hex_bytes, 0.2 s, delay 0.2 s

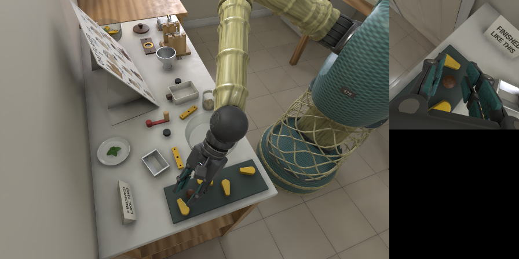R -1 575 187, -39 82 -41, -73 -1 68, 40. Base. Camera 1483, 2 82 57, 100 -3 0

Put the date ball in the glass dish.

7C6806845800800800A4A800800800
